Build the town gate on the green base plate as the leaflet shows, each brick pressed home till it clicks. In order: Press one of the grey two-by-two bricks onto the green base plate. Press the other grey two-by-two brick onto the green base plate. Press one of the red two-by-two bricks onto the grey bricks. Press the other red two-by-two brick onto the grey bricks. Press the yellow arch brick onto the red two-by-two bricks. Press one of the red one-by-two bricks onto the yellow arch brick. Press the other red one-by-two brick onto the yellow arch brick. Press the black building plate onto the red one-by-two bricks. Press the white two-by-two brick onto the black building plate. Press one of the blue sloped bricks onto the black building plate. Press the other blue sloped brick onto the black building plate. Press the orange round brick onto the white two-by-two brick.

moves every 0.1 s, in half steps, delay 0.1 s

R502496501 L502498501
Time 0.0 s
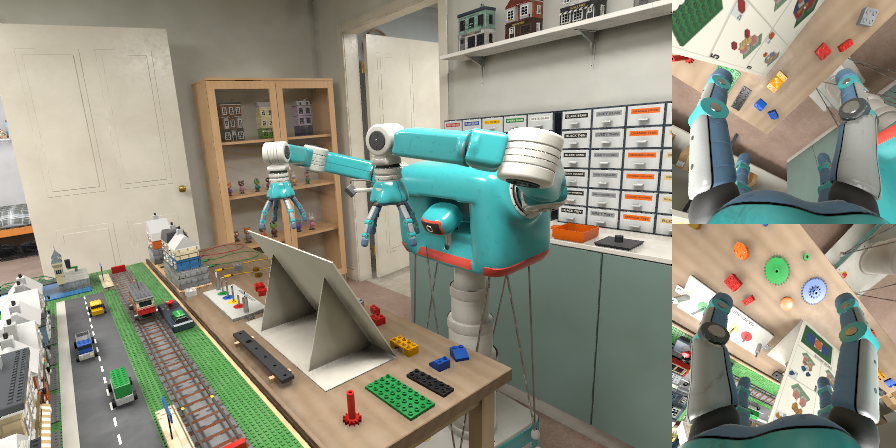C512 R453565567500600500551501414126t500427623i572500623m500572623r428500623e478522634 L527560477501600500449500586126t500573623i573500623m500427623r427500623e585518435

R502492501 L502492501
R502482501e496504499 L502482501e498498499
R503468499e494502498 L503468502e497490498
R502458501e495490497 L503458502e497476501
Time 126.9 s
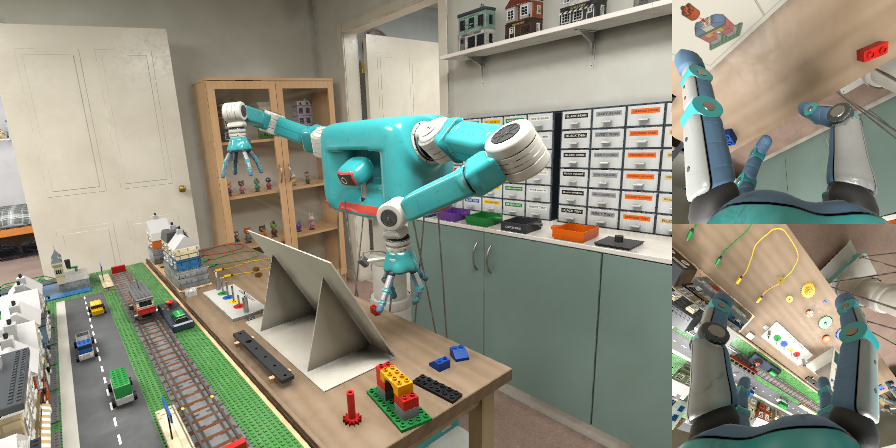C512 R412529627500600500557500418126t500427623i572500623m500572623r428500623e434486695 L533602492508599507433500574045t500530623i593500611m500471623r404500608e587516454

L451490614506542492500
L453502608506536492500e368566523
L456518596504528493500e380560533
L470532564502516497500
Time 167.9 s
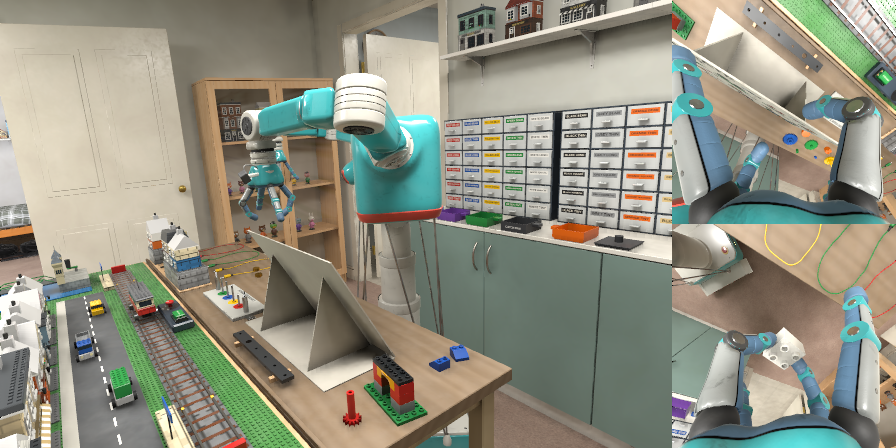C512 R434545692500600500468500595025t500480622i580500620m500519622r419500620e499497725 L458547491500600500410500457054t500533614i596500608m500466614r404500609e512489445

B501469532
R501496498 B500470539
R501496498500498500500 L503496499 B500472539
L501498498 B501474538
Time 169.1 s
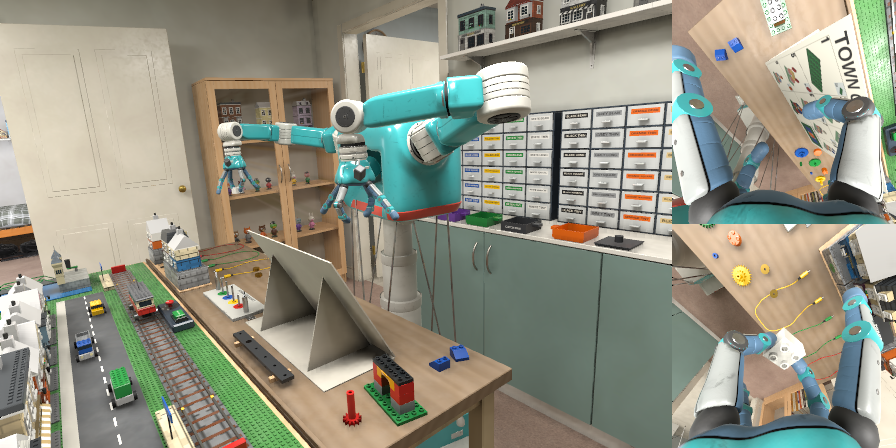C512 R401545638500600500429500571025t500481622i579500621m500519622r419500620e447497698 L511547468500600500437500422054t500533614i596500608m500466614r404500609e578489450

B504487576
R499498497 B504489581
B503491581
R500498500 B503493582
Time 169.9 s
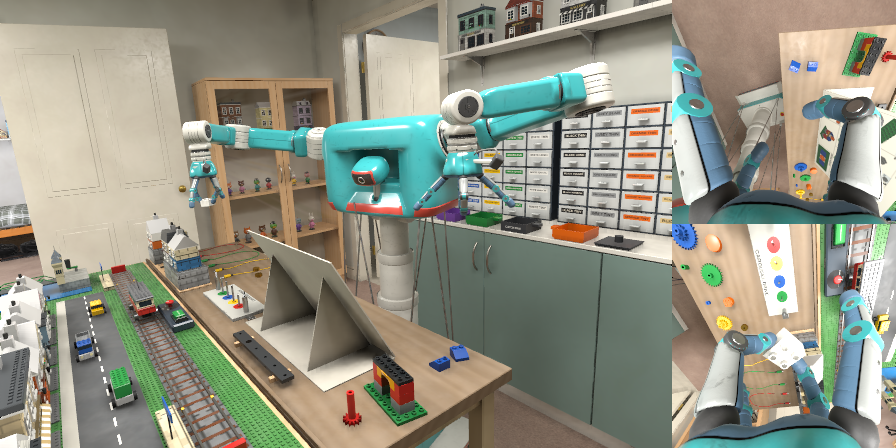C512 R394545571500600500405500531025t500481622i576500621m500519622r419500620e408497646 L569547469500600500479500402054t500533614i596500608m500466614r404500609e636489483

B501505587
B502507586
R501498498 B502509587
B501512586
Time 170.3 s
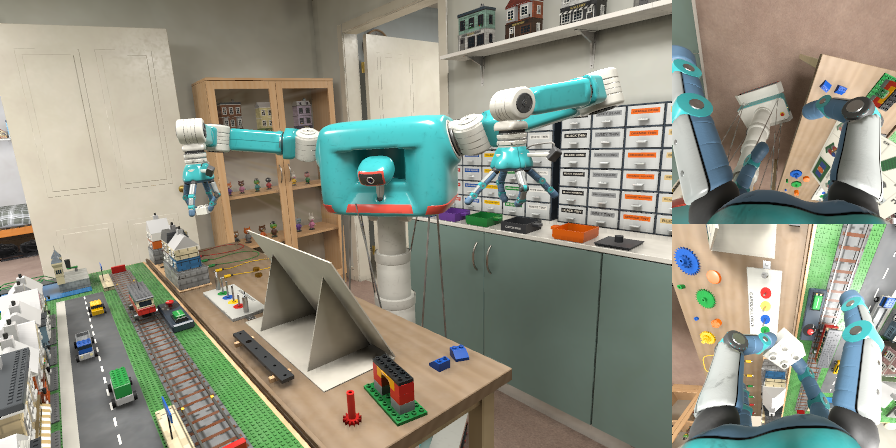C512 R403545534500600500400500506025t500481622i576500621m500519622r419500620e397497610 L598547481500600500505500400054t500533614i596500608m500466614r404500609e660489511

B501514583
B501517580
B502520581
B502521579
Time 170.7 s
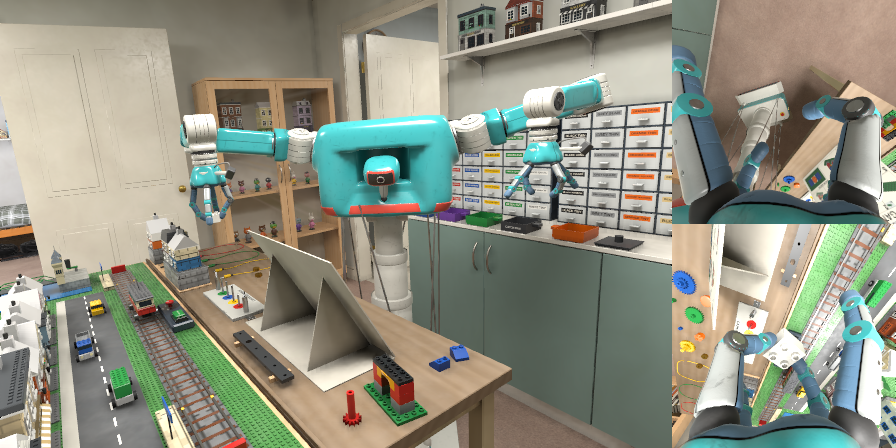C512 R421545501500600500402500480025t500481622i576500621m500519622r418500620e396497573 L623547500500600500531500405054t500533614i596500608m500466614r404500609e675489545

B502523574
B502526569
B501529567
B501531563
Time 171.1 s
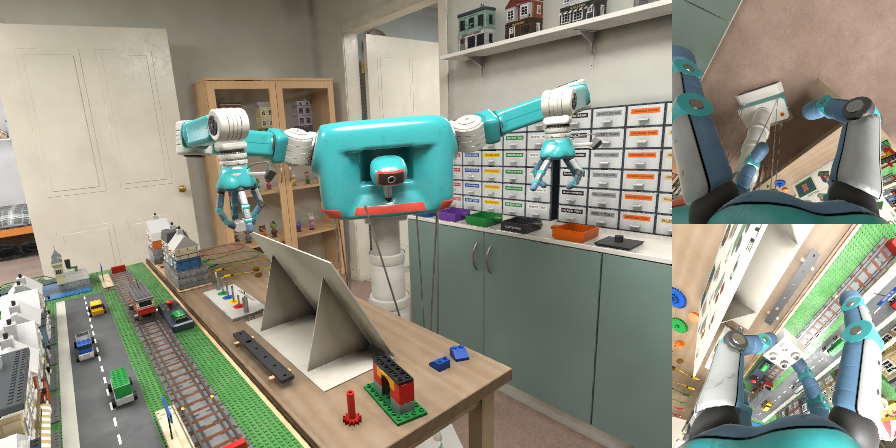C512 R443545475500600500409500459025t500481622i576500621m500519622r418500620e404497536 L641547519500600500551500414054t500533614i596500608m500466614r404500609e681489579

L500498500 B500533564
R502498501 B500535559
R499498502 B500537554
B500539551
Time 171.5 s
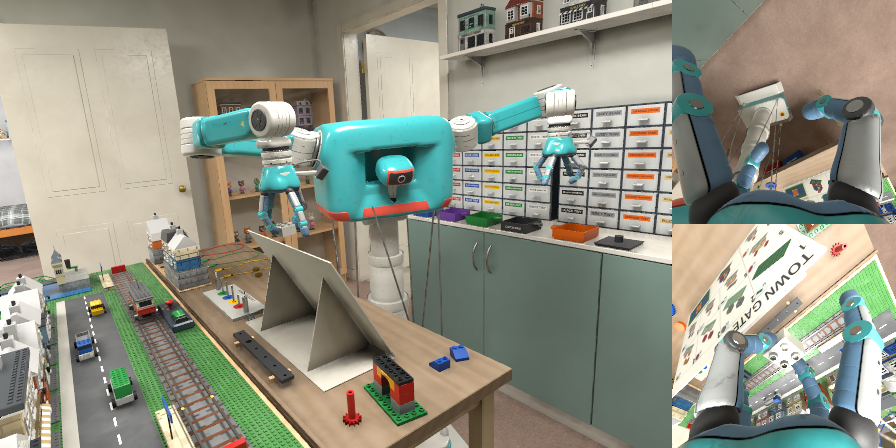C512 R474545453500600500422500438025t500481622i576500621m500519622r418500620e418497506 L654547544500600500570500429054t500533614i596500608m500466614r404500609e680489608

B499541543
B498543538
B498545537
B498546538
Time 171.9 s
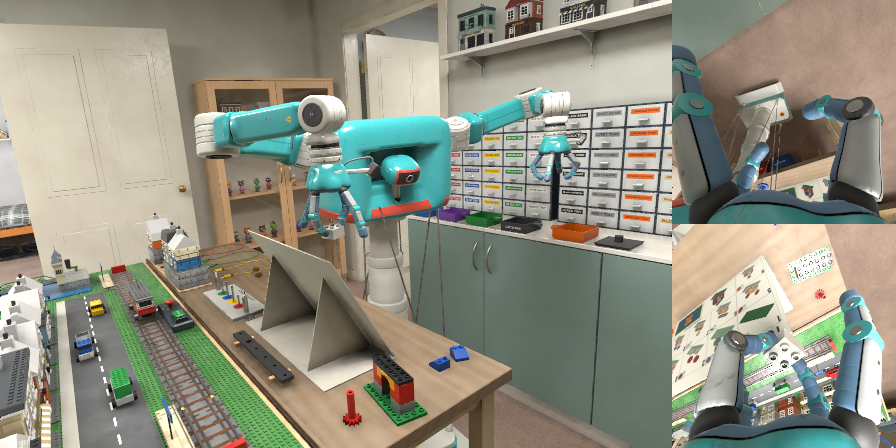C512 R497545443500600500433500426025t500481622i576500621m500519622r418500619e435497484 L660547562500600500581500442054t500533614i596500608m500466614r404500609e674489631

B498548532
L501498498 B497550522
R496498499 B496551518
L497496501 B496552524
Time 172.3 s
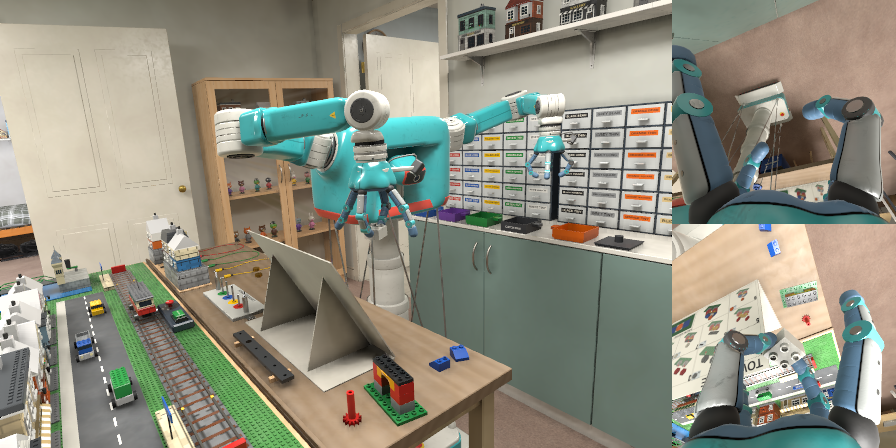C512 R514545437500600500442500418025t500481622i576500621m500519622r418500619e449497469 L663548574500600500587500451054t500533614i596500608m500466614r404500609e667489646

B496552533
B497553527
B498554522
R496498502 B499555520
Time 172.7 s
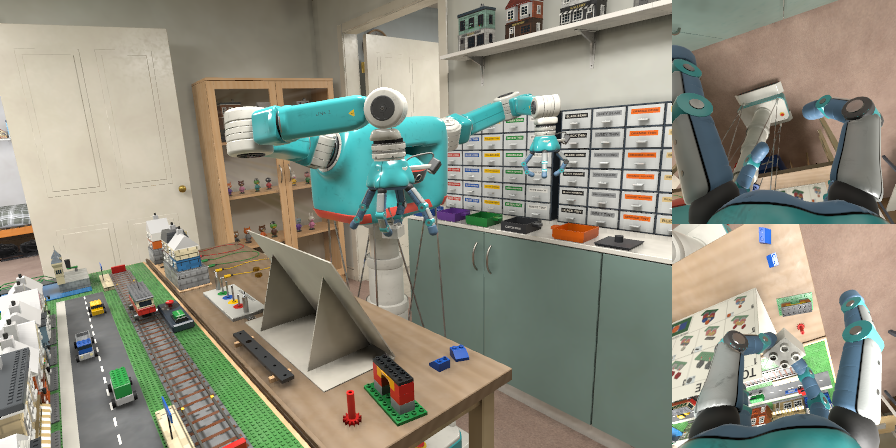C512 R524545435500600500448500415025t500481622i576500621m500519622r418500619e456497464 L663548582500600500590500457054t500533614i596500608m500466614r404500609e663489654

B500556511
B501557505
hold
hold
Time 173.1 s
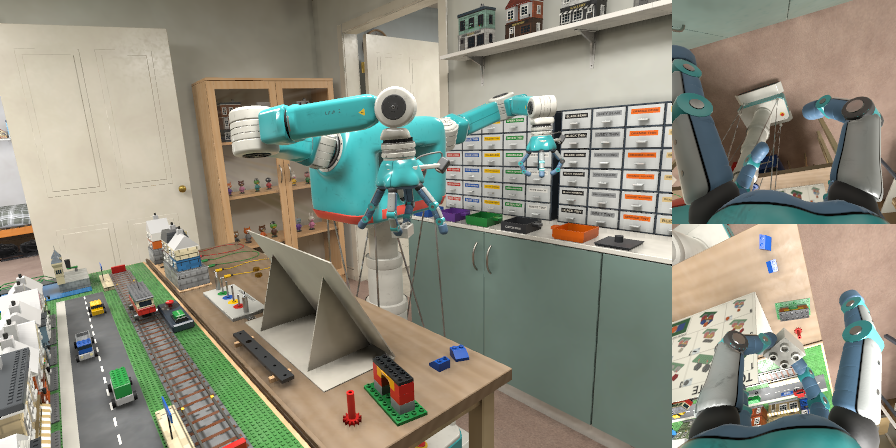C512 R527545435500600500450500413025t500481622i576500621m500519622r418500619e459497462 L662547585500600500592500460054t500533614i596500608m500466614r404500609e660489658

hold
hold
hold
R493520493500492500500 B500500500
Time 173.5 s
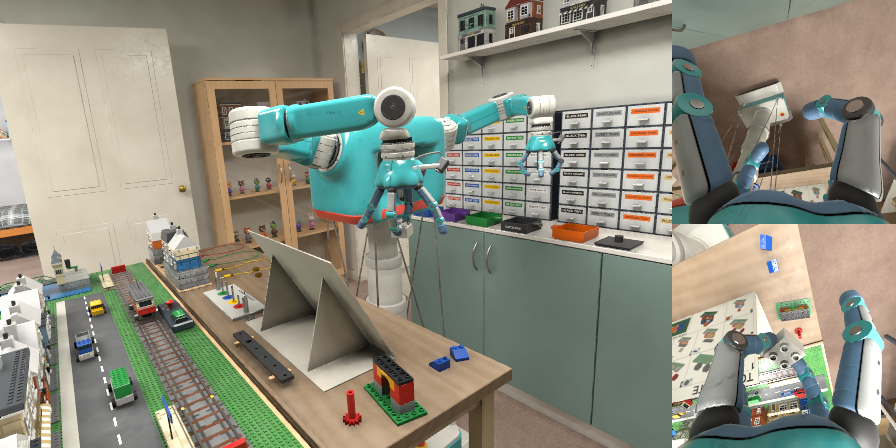C512 R527545436500600500450500413025t500481622i576500621m500519622r418500619e459497462 L662547586500600500592500460054t500533614i596500608m500466614r404500609e660489658

R486544488500482500500
R488568492498466499500
R482588481496456499500 L499498490500502500500
R480600480497448501500 L503500485
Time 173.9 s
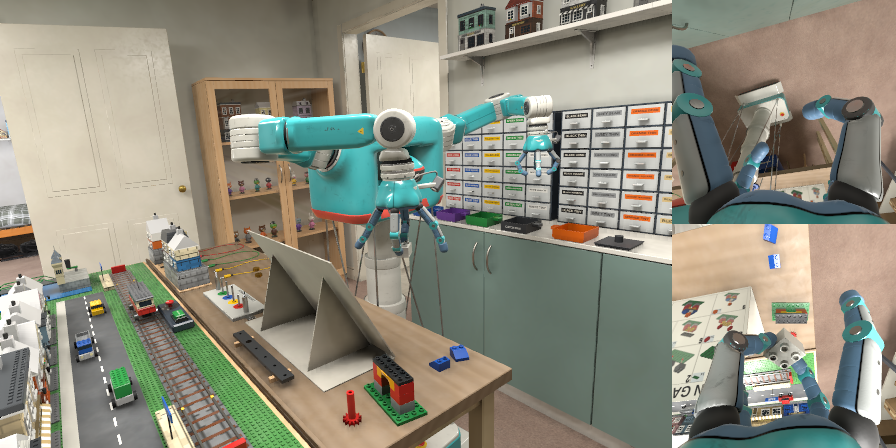C512 R526554434500600499464499407025t500481622i576500621m500519622r417500619e459501461 L661547589500600500592499461054t500533614i596500608m500466614r404500609e658489661

R480598487497444501500
R481594492496442499500 L497496512
R482596488496442499500 L497496512
R484596485496444499500e503534499 L499498504
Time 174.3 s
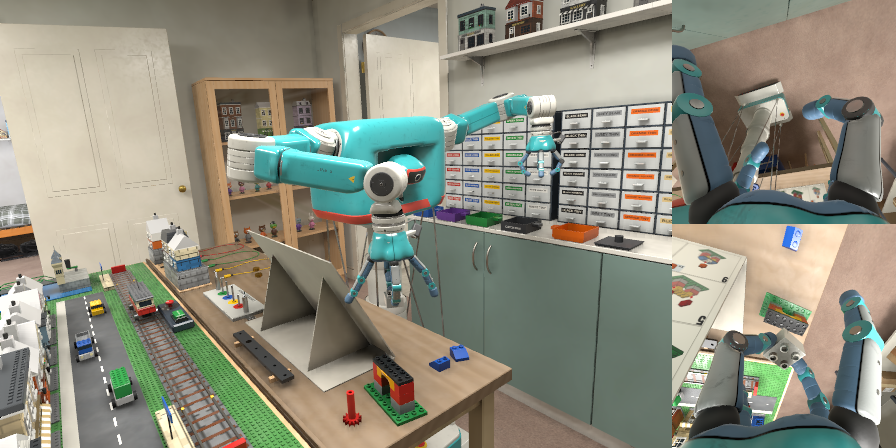C512 R520579430500600497509497400025t500481622i576500621m500519622r417500619e456509462 L662547586500600500591500459054t500533614i596500608m500466614r404500609e660489658

R484590487497450498500 L499498502500498500500
R487566494498466499500
R491544499498484499500
R497524501498494499500
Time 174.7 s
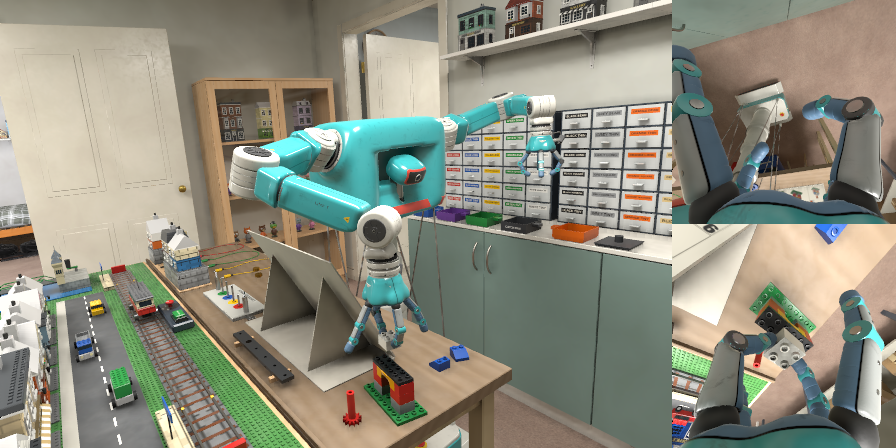C512 R517595427502600496538496407025t500481622i576500621m500519622r417500619e457517462 L662547586500600500592500460054t500533614i596500608m500466614r404500609e660489658

R500510500
hold
hold
hold
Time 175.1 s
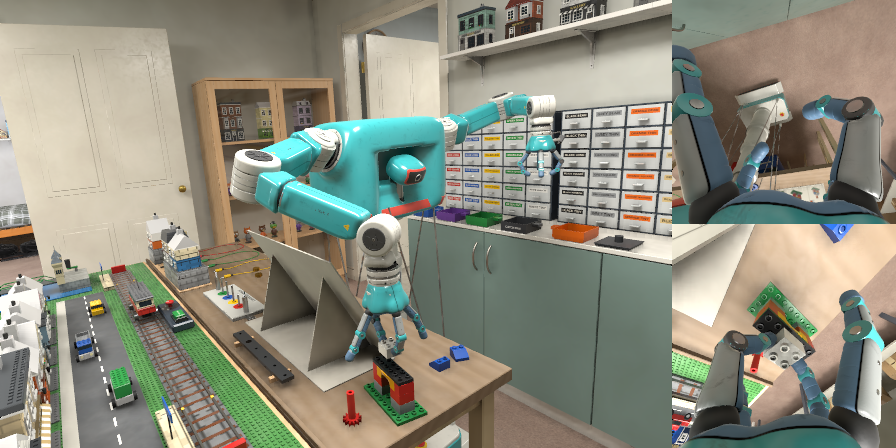C512 R517599427502600496540495409025t500481622i576500621m500519622r417500619e457519462 L662547586500600500592500460054t500533614i596500608m500466614r404500609e659489658

hold
hold
hold
hold
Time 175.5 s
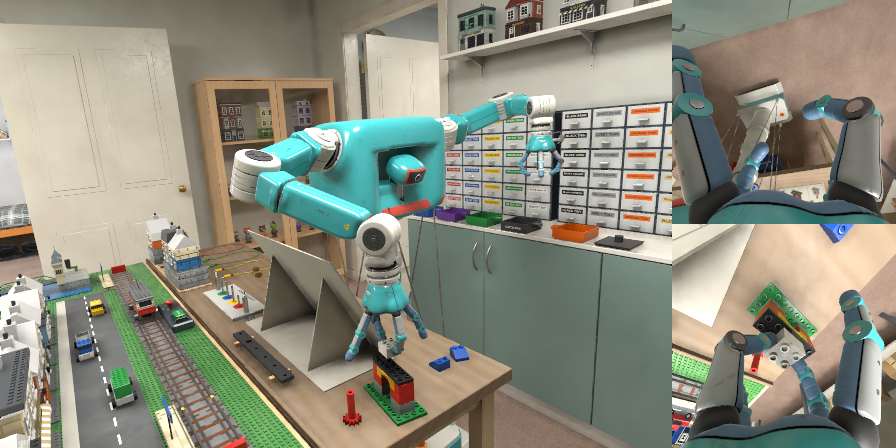C512 R517599427502600496540495409025t500481622i576500621m500519622r417500619e457519462 L662547586500600500592500460054t500533614i596500608m500466614r404500609e659489658

R500500493
R501504484499500502500
R502512487
R500518493
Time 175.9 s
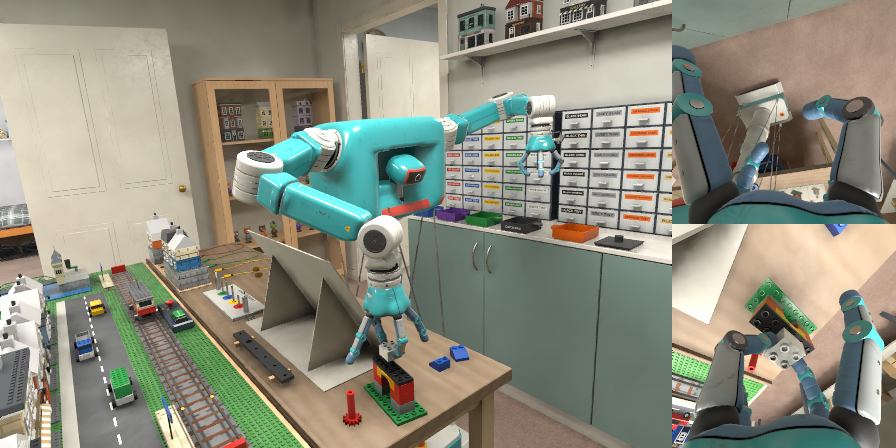C512 R517600425502600495540495409025t500481622i576500621m500519622r417500619e458519462 L662547586500600500592500460054t500533614i596500608m500466614r404500609e659489658

R499516497t500523486m500471483
R500512500
R499508502
R497506501
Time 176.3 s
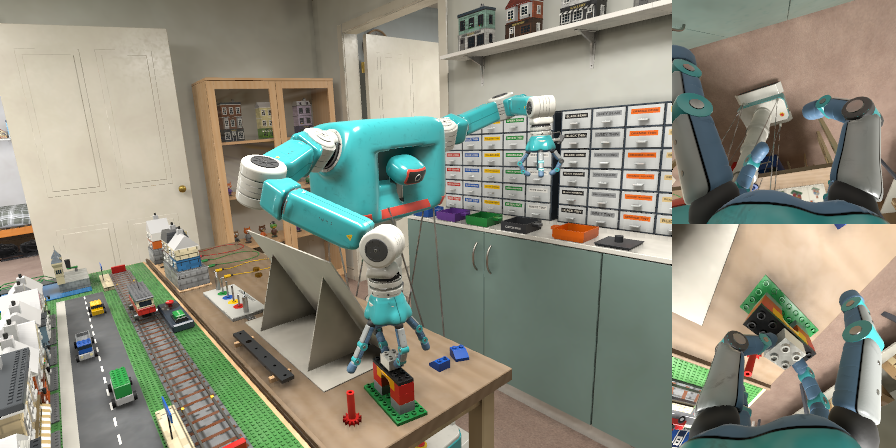C512 R517604424501600495540495409025t500482621i576500621m500520622r417500619e460522462 L662547586500600500592500460054t500533614i596500608m500466614r404500609e659489658

R497508501t500521487m500469481
R499512502
R499518502
R499522502
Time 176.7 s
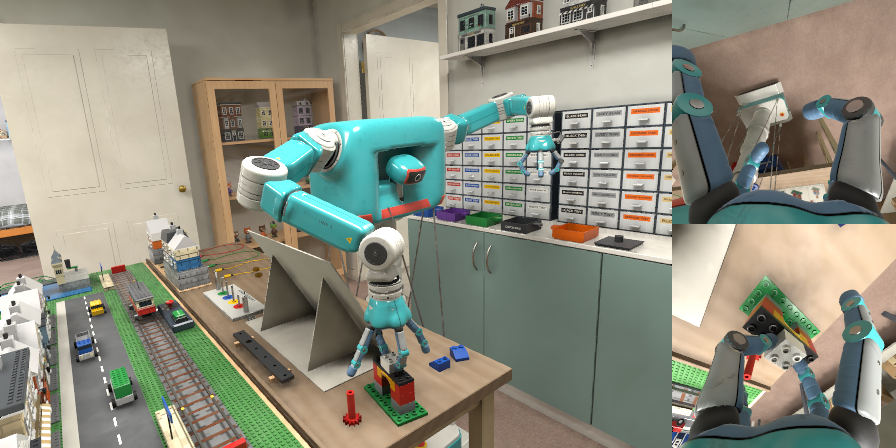C512 R517605424502600495540495409025t500482621i576500621m500520622r417500619e460523462 L662547586500600500592500460054t500533614i596500608m500466614r404500609e659489658

R499518502
Rt500521488m500469480
hold
hold
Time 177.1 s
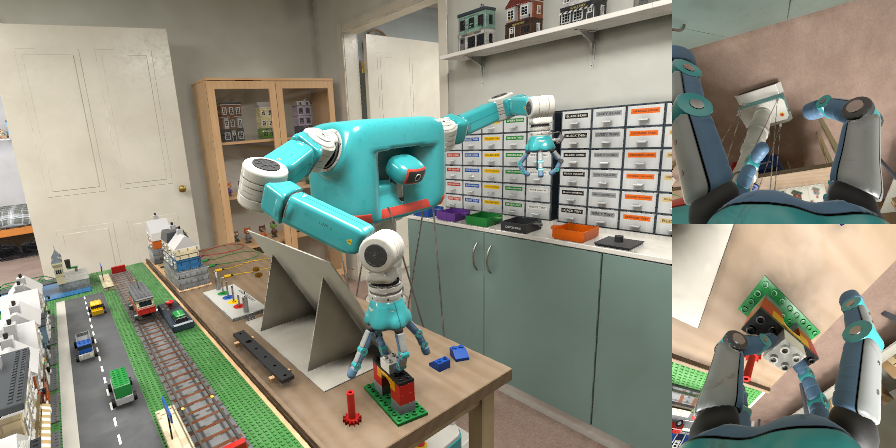C512 R517606424502600494540494409025t500481621i576500621m500520622r417500619e460523462 L662547586500600500592499460054t500533614i596500608m500466614r404500609e659489658

R499518502
R499520502
hold
hold
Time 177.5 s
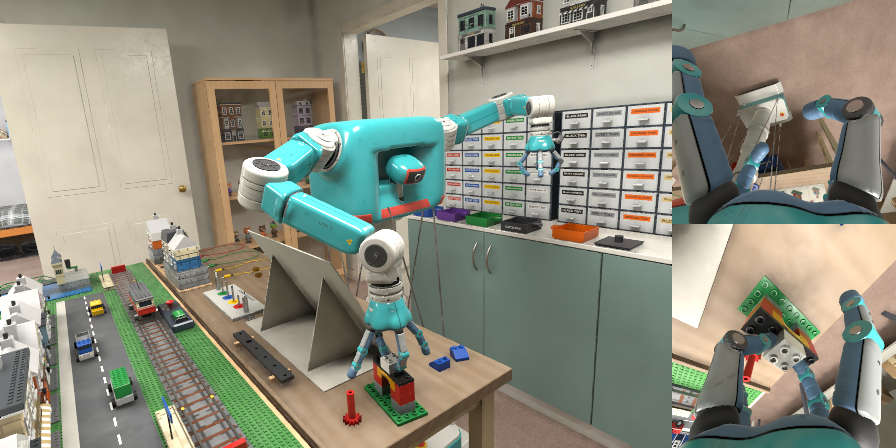C512 R517606424502600494540494408025t500481621i576500621m500519621r417500619e460524462 L662547586500600500592499460054t500533614i596500608m500466614r404500609e659489658

R499510502t500511495m500483492r499500500
R499500502t500501500m500499500
R499498502t500499500m500501500
R499496502t500498500m500502500
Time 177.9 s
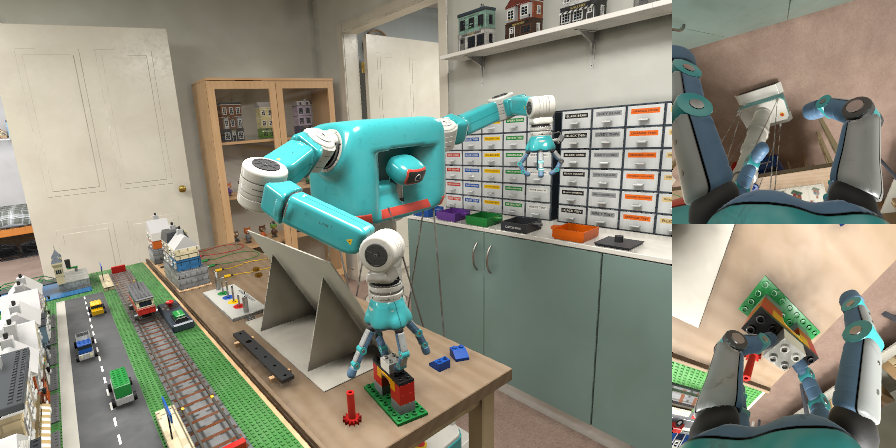C512 R517606424502600495540495408027t500480622i576500621m500521622r417500619e460523462 L662547586500600500592500460054t500533614i596500608m500466614r404500609e660489658

R499492502t500496500m500503500r501500501
R499484502t500499500m500499500
R502466501500506500500t500494500i507500497m500505500r496500497
R506450502501516498500t500494501i513500493m500506501r493500495
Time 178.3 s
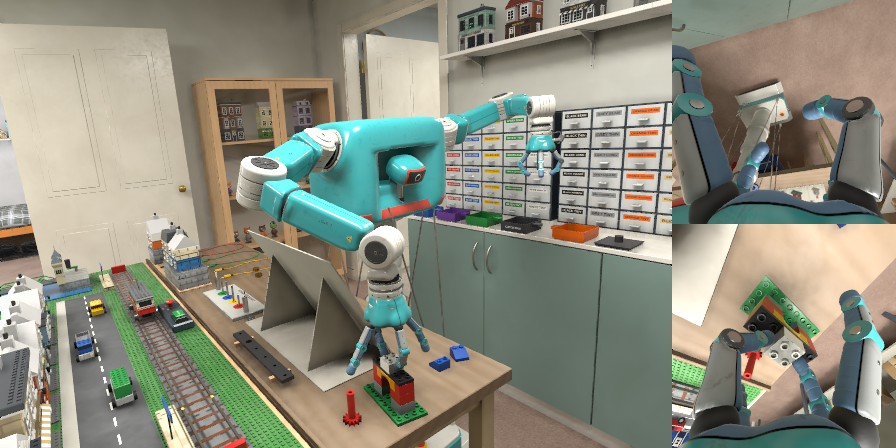C512 R517604424501600495540495408032t500477621i576500621m500523622r417500619e460522462 L662547586500600500592500460054t500533614i596500608m500466614r404500609e659489658

R521436502502532497500i513500492m500506501r490500492
R537432503504544498500t500497501i511500493m500504501
R554442505505550496500t500498501i509500493r494500495e528482490
R567458511503550495500r496500497e542492487
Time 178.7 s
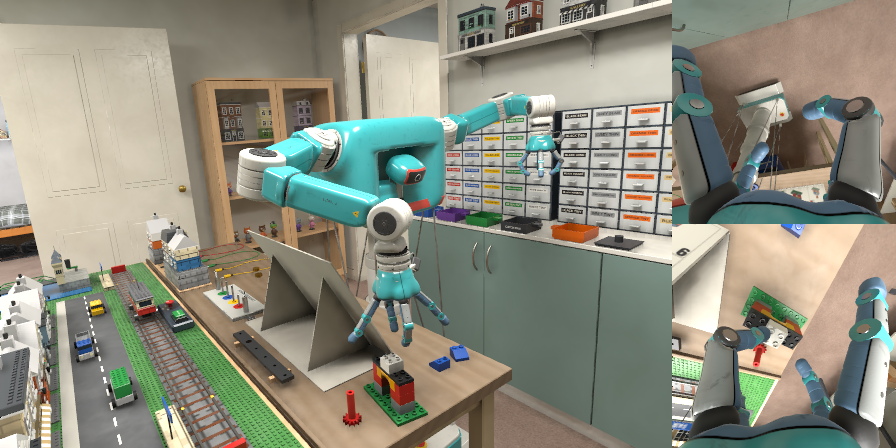C512 R523590424502600497514496401044t500471623i591500613m500529623r411500614e461518461 L662547586500600500592500460054t500533614i596500608m500466614r404500609e659489658

R571480523502550494500i504500497m500501500e544500488
R568498535502552494500e539510492
R558514550501552496500i501500499r497500497
R544526560501552496500r497500497
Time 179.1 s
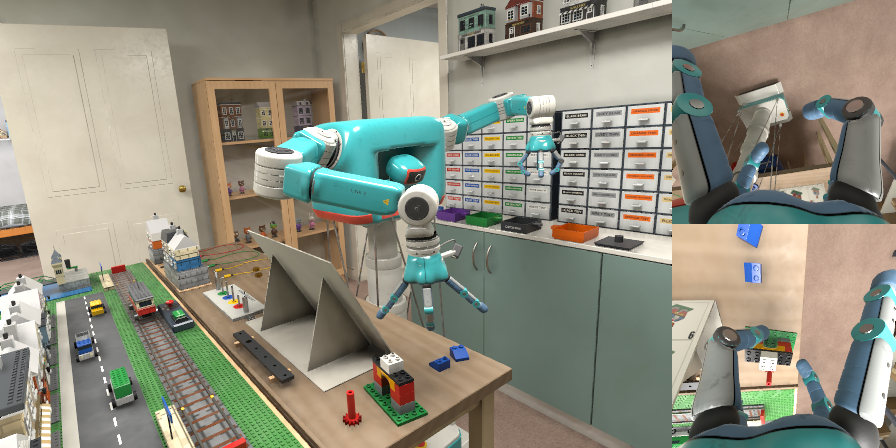C512 R538588430505600496476498403046t500470623i596500609m500530623r408500612e469517459 L662547586500600500592500460054t500533614i596500608m500466614r404500609e659489658

R532536567500552493500r497500497
R525542567500550493500i502500498r496500496
R520548561499550494500
R515554553498548496500
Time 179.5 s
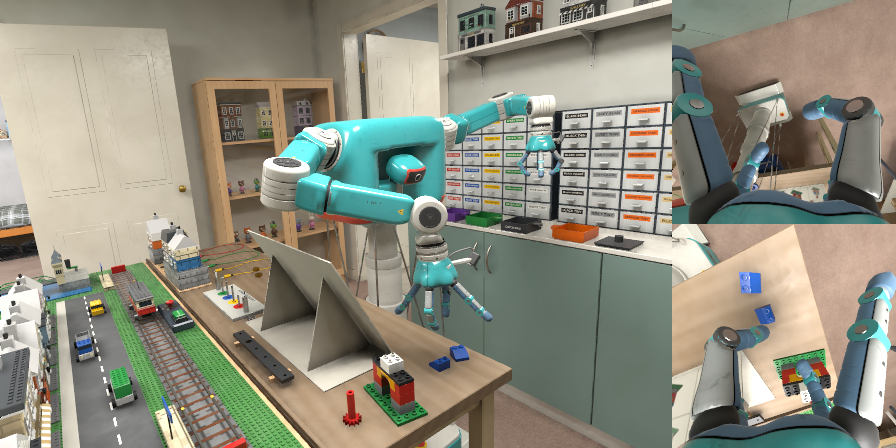C512 R546596444508599493441499419047t500470623i594500610m500530623r408500612e472523459 L662547586500600500592500460054t500533614i596500608m500466614r404500609e659489658

R507550536499532497500
R502540518501514498500
R500522507
R499506502
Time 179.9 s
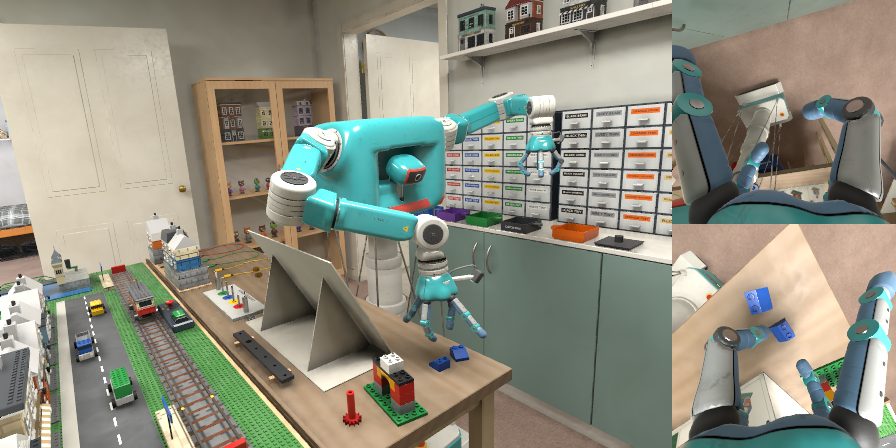C512 R547607451508599491426500432047t500470623i595500610m500530623r408500612e474531460 L662547586500600500592500460054t500533614i596500608m500466614r404500609e659489658

R500498500498500499500
hold
hold
R496516495
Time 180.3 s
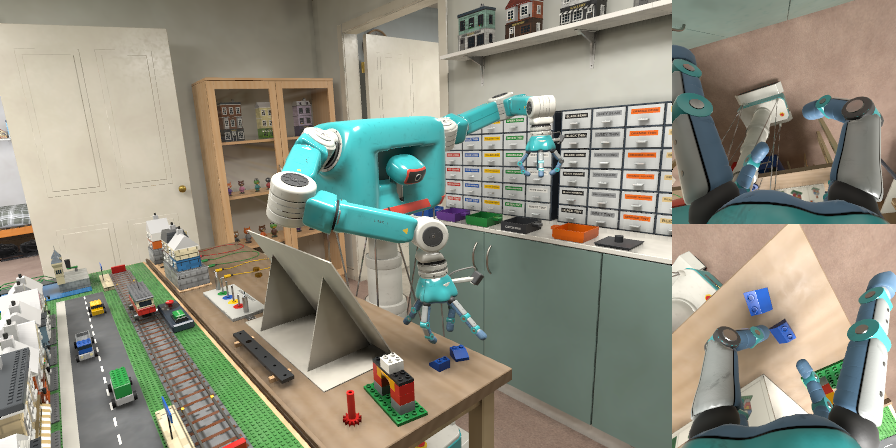C512 R547607451508599491426500433047t500470623i595500610m500530623r408500612e474532461 L662547586500600500592500460054t500533614i596500608m500466614r404500609e659489658

R492536490500502500500
R491546492
R494546494e507516504
R498540496e509516504
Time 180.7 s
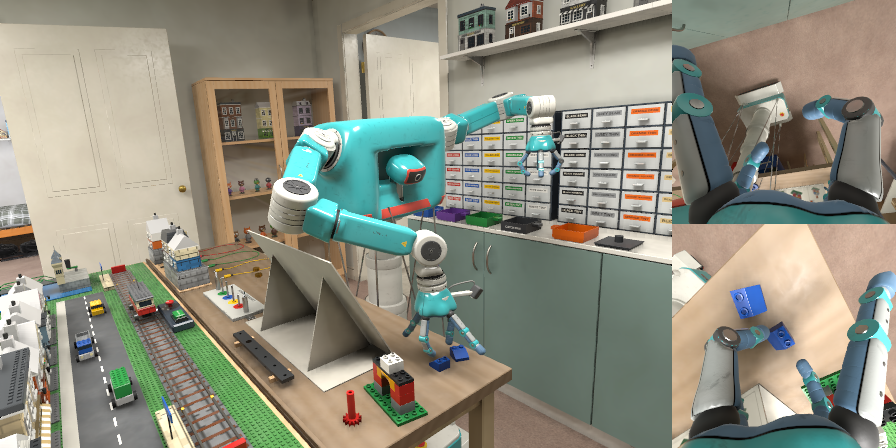C512 R546615449508599491426500433047t500470623i595500610m500530623r408500612e475535462 L662547586500600500592500460054t500533614i596500608m500466614r404500609e659489658

R500530500t500501500i502500498m500499500
R499522502t500506498i501500499m500491497r496500497
R497512501t500502500i502500498m500497500r496500496
Rt500507498i501500499m500490497r497500498
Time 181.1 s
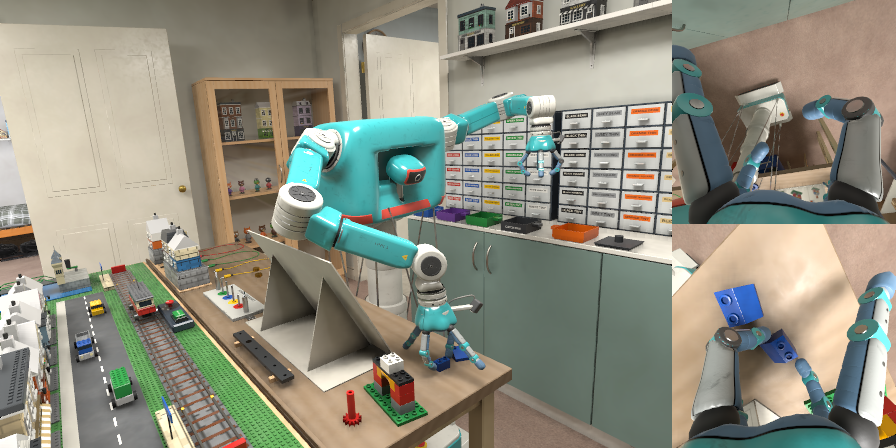C512 R546622448508599491426500433039t500473622i594500610m500526622r407500611e477539462 L662547586500600500592500460054t500533614i596500608m500466614r404500609e659489658

Rt500498501i502500498m500502501r498500498
Rt500502501m500499501
R500498500t500502501m500499502
Rt500504500m500497501
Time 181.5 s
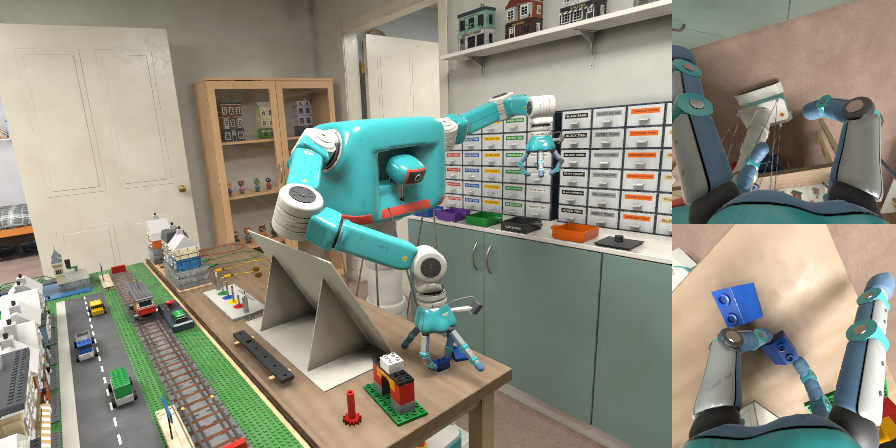C512 R546622448508599491426500433036t500475623i594500611m500524623r404500609e477539463 L662547586500600500592500460054t500533614i596500608m500466614r404500609e659489658

Rt500503499m500496499
Rt500510496i501500499m500485494r503500503
Rt500515493i498500502m500478489r505500504
R499494502t500515493i495500504r505500504
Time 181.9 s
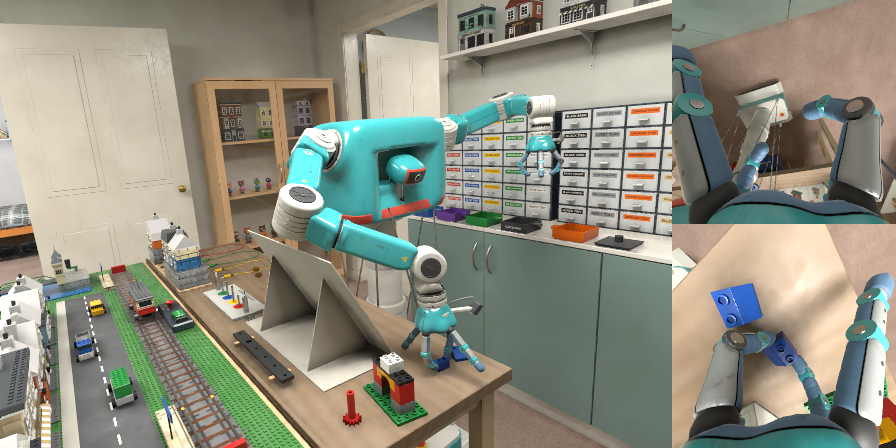C512 R546623448508599491426500433028t500479622i593500611m500520622r405500610e477539463 L662547586500600500592500460054t500533614i596500608m500466614r404500609e659489658

R499484502t500514494i495500504m500481491r505500504
R499472502t500516492i495500504m500478488r505500504
R499458502t500521488m500470481r506500504
R500452500t500522487i497500502m500469479r506500504
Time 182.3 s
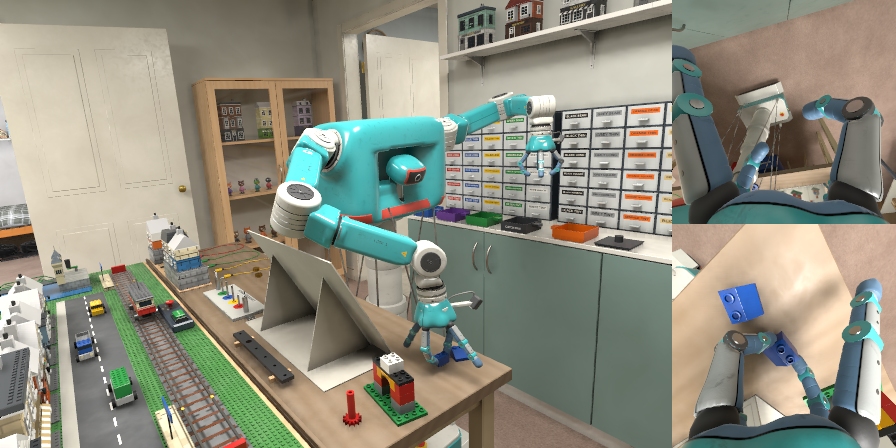C512 R546619449508599491426500433026t500480622i588500616m500520622r411500615e476538462 L662547586500600500592500460054t500533614i596500608m500466614r404500609e659489658

R500460500r506500504
R500472500r506500503
Ri498500501
R499494502
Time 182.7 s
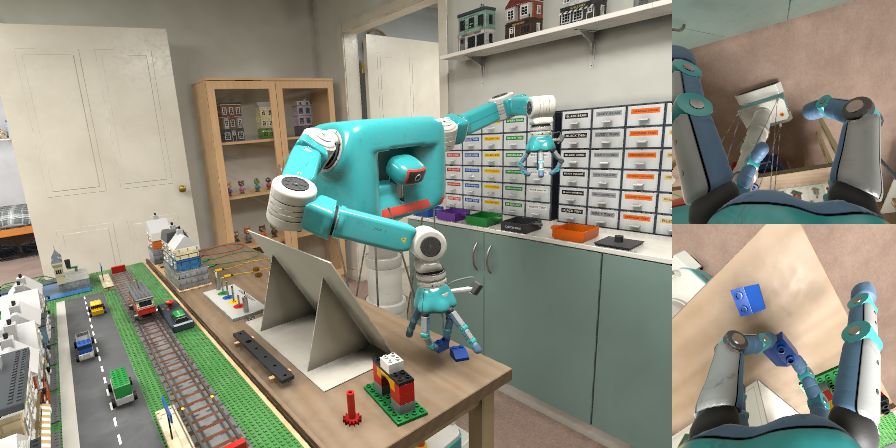C512 R546611448508599491426500433026t500480622i585500617m500520622r419500619e474534461 L662547586500600500592500460054t500533614i596500608m500466614r404500609e659489658

Ri498500501r504500502
Ri497500502r504500502
R500494500
R501476496
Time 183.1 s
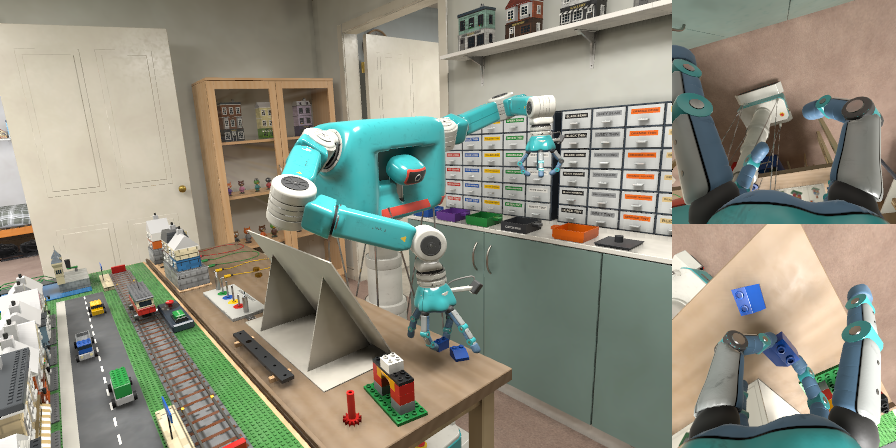C512 R546611448508599491426500433026t500480622i582500619m500520622r423500621e474533461 L662547586500600500592500460054t500533614i596500608m500466614r404500609e659489658

R502454489500502500500
R503434471500504500500i501500499
R495426449500504500500e497456491
R478436428502504501500e490460493
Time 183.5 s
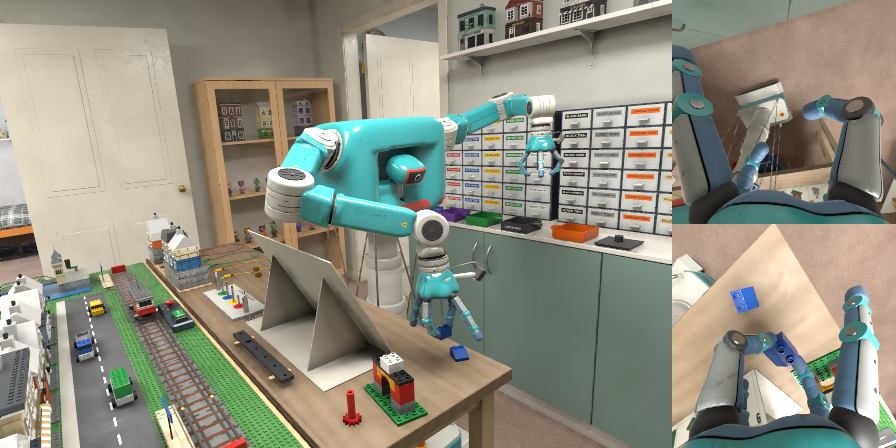C512 R547601444508599491424500435026t500480622i581500620m500520622r424500622e474529460 L662547586500600500592500460054t500533614i596500608m500466614r404500609e659489658

R460452411500506500500i498500501e483468496
R444470408500508500500
R433480410500506500500
R425486414500506500500
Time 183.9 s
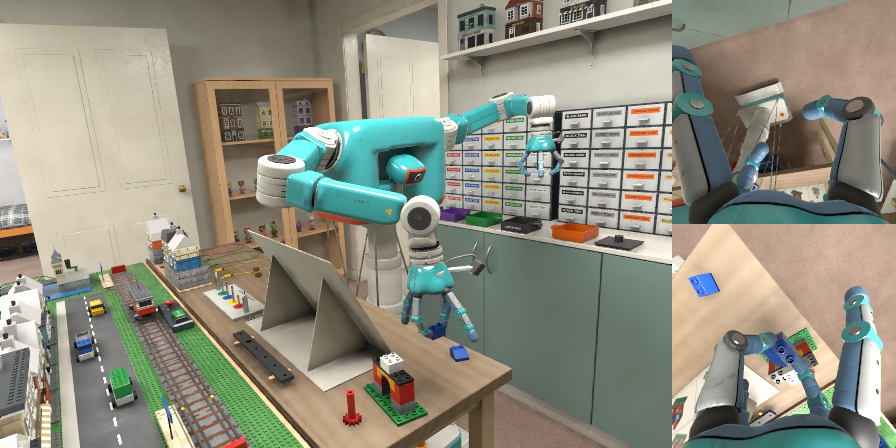C512 R537592425507599491421500438026t500480622i580500620m500520622r424500622e470522459 L662547586500600500592500460054t500533614i596500608m500466614r404500609e659489658

R421492424499506502500
R423494446499506502500
R429494473500506500500
R446496520500504500500
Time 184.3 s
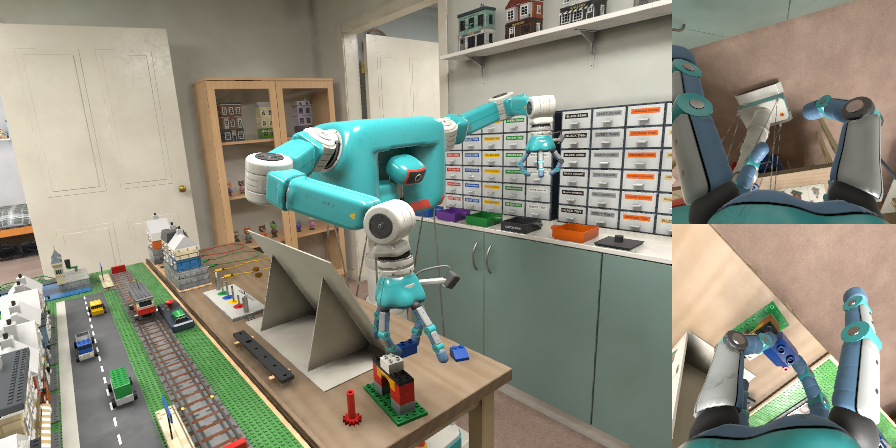C512 R521590410506599491419500442026t500480622i579500620m500520622r424500622e464520460 L662547586500600500592500460054t500533614i596500608m500466614r404500609e659489658

R466500562500504500500e442476519
R485510584500504500500e453480517
R497520584500506500500e467494514
R502530562e483504508
